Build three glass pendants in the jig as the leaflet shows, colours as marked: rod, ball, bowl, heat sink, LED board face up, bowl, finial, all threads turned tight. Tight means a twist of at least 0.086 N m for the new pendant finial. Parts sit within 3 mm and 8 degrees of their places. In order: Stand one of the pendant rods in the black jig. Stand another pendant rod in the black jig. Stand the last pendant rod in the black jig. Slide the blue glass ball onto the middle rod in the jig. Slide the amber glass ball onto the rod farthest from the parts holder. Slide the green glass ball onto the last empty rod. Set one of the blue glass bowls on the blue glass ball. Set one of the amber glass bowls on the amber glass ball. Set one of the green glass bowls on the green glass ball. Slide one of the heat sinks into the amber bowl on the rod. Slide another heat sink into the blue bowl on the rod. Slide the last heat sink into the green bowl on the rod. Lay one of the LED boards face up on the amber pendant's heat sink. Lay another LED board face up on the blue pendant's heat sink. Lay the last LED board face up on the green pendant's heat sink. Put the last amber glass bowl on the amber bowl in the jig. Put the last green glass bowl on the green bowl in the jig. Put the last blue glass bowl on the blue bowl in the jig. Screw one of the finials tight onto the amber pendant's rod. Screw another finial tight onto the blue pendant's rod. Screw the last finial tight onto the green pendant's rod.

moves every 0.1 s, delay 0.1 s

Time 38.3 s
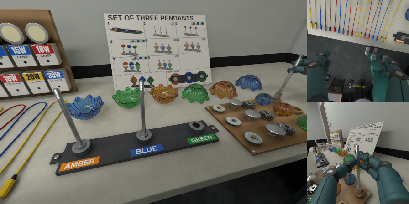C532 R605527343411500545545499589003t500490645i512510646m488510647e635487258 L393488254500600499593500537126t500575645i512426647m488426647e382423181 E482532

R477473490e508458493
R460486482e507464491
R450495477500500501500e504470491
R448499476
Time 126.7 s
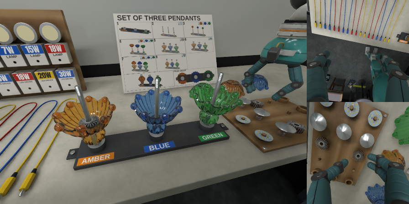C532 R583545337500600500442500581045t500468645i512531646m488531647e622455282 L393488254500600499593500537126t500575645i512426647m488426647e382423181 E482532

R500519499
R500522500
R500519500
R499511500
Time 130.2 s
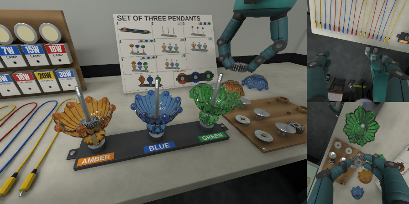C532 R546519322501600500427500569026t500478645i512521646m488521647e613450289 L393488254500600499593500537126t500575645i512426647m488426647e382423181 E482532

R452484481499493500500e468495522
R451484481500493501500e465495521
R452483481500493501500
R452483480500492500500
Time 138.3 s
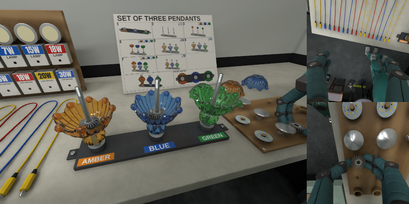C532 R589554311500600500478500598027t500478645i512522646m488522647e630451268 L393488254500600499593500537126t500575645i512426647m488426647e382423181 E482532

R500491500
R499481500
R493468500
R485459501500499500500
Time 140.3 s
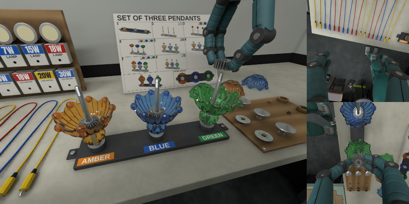C532 R532515311500600500474500597027t500478645i512522646m488521647e605447295 L393488254500600499593500537126t500575645i512426647m488426647e382423181 E482532

R501504500
R501508501e499499500
R500509501
R500508500
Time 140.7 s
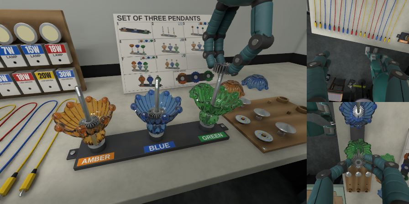C532 R533517311500600500474500597027t500478645i512522646m488521647e605447295 L393488254500600499593500537126t500575645i512426647m488426647e382423181 E482532

R500514499
R500521500
R500528500
R500532500
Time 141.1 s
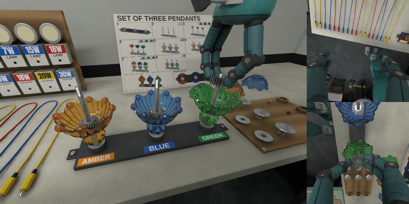C532 R533524311500600500474500597027t500478645i512522646m488521647e604449296 L393488254500600499593500537126t500575645i512426647m488426647e382423181 E482532

R500525500500499500500
R500516500
R500507500
hold
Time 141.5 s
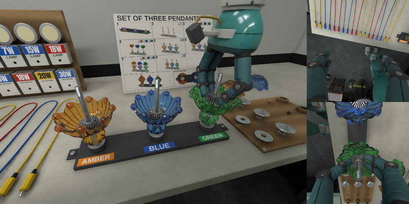C532 R533534311500600500473500596027t500478645i512522646m488521647e603455298 L393488254500600499593500537126t500575645i512426647m488426647e382423181 E482532

hold
Rt500507498i500495499m500494499
R500499500t500502500i500498500m500498500
R500497500t500499500i500501500m500501500
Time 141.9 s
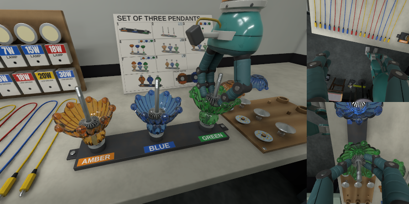C532 R533534311500600500473500596027t500477645i512522646m488522647e603455298 L393488254500600499593500537126t500575645i512426647m488426647e382423181 E482532

R500495500t500498500i500502500m500502500
R500496500t500497500i500503500m500503500
Rt500497500i500503500m500503500
Rm500503500
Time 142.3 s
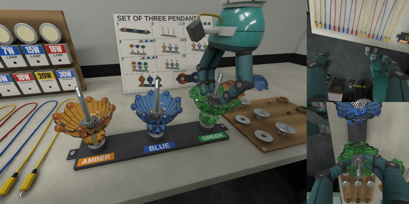C532 R533532311500600500473500596032t500475646i512524647m488524647e603454298 L393488254500600499593500537126t500575645i512426647m488426647e382423181 E482532

hold
R500499500t500497500i500503500m500503500
R501492501500501500500t500496500i500504500m500504500
R503484503500503500500
R513482512500509500500m500502499
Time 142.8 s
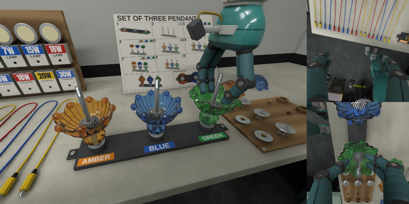C532 R533531312500600500474500596040t500471646i512528647m488528647e604454297 L393488254500600499593500537126t500575645i512426647m488426647e382423181 E482532

R525486523500517500500
R534497531500524500500
R538509533500526500500e515499488
R535519531500524499500
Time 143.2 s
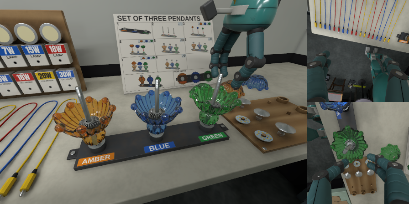C532 R542526320500600500496500600043t500469646i512530647m488530646e610451292 L393488254500600499593500537126t500575645i512426647m488426647e382423181 E482532

R528526526500520499500
R519532518500514500500
R511534510501508500500
R506530504
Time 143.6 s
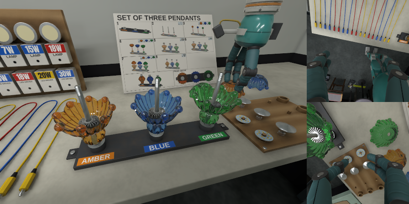C532 R554536331500600499526501597044t500469646i512530647m488530646e613454291 L393488254500600499593500537126t500575645i512426647m488426647e382423181 E482532

R502521501500501500500
R500511500
hold
hold
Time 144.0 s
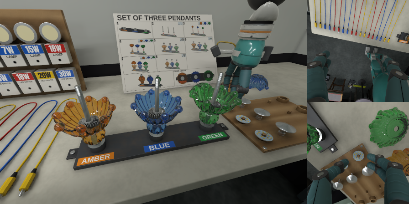C532 R556545332500600500529500596044t500469646i512530647m488530646e612458292 L393488254500600499593500537126t500575645i512426647m488426647e382423181 E482532

R500509499
R500518499
R500521500
R500518500
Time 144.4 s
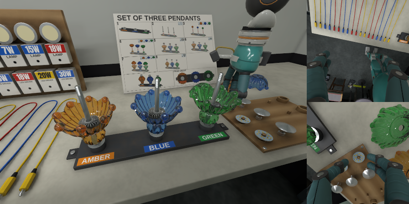C532 R556549332500600500529500596044t500469646i512530647m488530646e611460293 L393488254500600499593500537126t500575645i512426647m488426647e382423181 E482532

R500511500
R500504500501500500500
hold
Ri500501500
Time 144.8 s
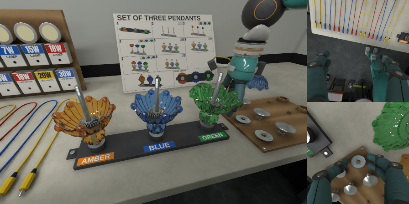C532 R556554332500600500529500596043t500469646i512529646m488530646e610462294 L393488254500600499593500537126t500575645i512426647m488426647e382423181 E482532

Rt500505500i500496500m500496500
Rt500513500i500488500m500488500
R500502500
Rt500508499i500489500m500489500
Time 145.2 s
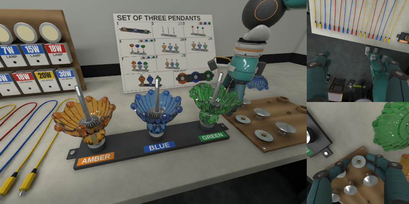C532 R556554332500600500529500596036t500473646i512526647m488526646e611462294 L393488254500600499593500537126t500575645i512426647m488426647e382423181 E482532

Ri500499499m500498499
Rt500507497i500498498m500497498
R501500499t500510496i500497498m500496498
R501490500m500495498e500492499
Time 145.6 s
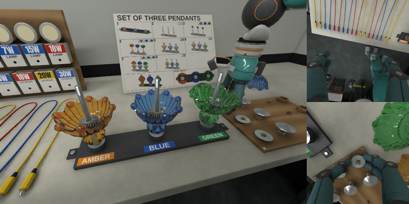C532 R556554332500600500529500596027t500477646i512521646m488522647e611462294 L393488254500600499593500537126t500575645i512426647m488426647e382423181 E482532

R500477501i500494498m500493498
R499460501t500508498
R497449498
R490444496500501500500
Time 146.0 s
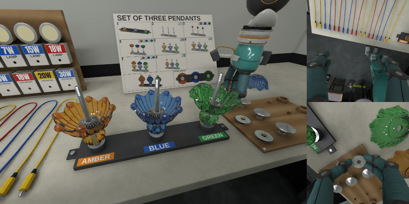C532 R556545332500600501529500596025t500479645i512521646m488522646e612458292 L393488254500600499593500537126t500575645i512426647m488426647e382423181 E482532

R480449492
R467459487499502499500e486485508
R456471483499503499500e478489515
R450482480500504500500e471494519
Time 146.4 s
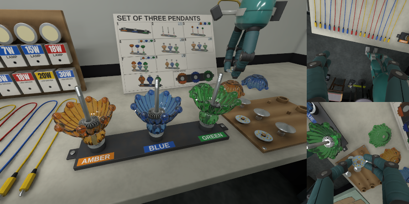C532 R547524329500600501531499595025t500479645i512521646m488522646e610450292 L393488254500600499593500537126t500575645i512426647m488426647e382423181 E482532

R448491478500504500500e467497521
R446493477500504500500
R446494477499504500500
R446493478500504501500
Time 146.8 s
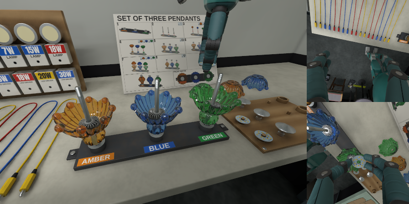C532 R525518319501600501536499593025t500479645i512521646m488522646e596448300 L393488254500600499593500537126t500575645i512426647m488426647e382423181 E482532

R446494478500504501500
R447494479500504500500e449495512
R446494478500504500500e447494509
R447494478500504501500e447496505
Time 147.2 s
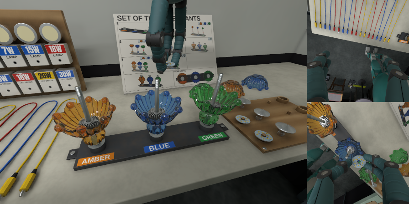C532 R502515310500600500542500591025t500479645i512521646m488522646e575447307 L393488254500600499593500537126t500575645i512426647m488426647e382423181 E482532

R447495478500504501500e447498501
R447493479500504501500e446497497
R451497479500503500500
R466507485500502500500
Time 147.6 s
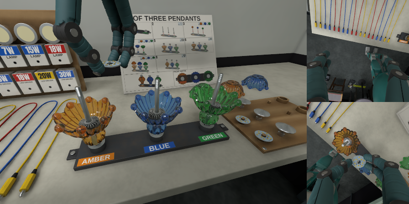C532 R479512301500600500547500588025t500479645i512521646m488522646e552446308 L393488254500600499593500537126t500575645i512426647m488426647e382423180 E482532

R483513493
R495511498
hold
hold
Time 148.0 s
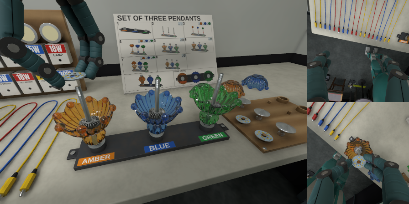C532 R469516296500600500549500587025t500479645i512521646m488522646e542448307 L393488254500600499593500537126t500575645i512426647m488426647e382423181 E482532

hold
R500507501
R500512501
R500512500
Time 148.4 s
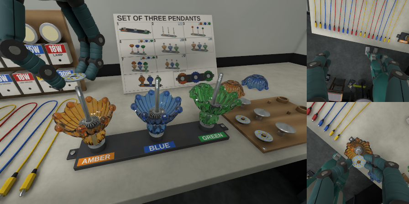C532 R469517297500600500549500587025t500479645i512521646m488522646e542449307 L393488254500600499593500537126t500575645i512426647m488426647e382423181 E482532

R500510500
R500513500
R500518500
R500524500
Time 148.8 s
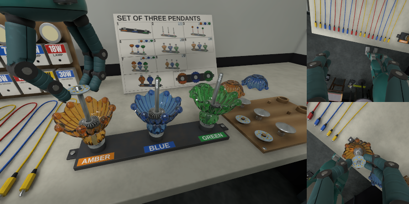C532 R469522297500600500549500587025t500479645i512521646m488522646e542452308 L393488254500600499593500537126t500575645i512426647m488426647e382423181 E482532

R500526500
R500521500e498509500
R500513500
R500506500
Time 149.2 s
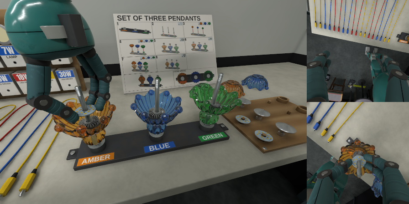C532 R469532297500600500549500587025t500479645i512521646m488522646e540457308 L393488254500600499593500537126t500575645i512426647m488426647e382423181 E482532

hold
hold
hold
R500499500t500504499i500497500m500496499
Rt500499500i500499500m500499500
